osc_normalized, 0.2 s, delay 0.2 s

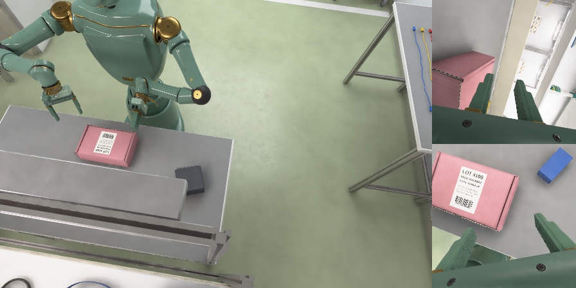R 479 -135 203, 36 22 -91, 52 -86 0, 88. L 455 138 135, 97 -1 -25, 25 1 97, 33. Base. Camera 1007 561 1272, -42 -3 -91, -16 99 4

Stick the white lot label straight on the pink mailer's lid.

[-0.002, 0.001, 0.002, 0.000, 0.000, 0.000, -0.60, 0.052, 0.187, 0.034, 0.000, 0.000, 0.000, -0.51, 0.000, 0.000, 0.000]
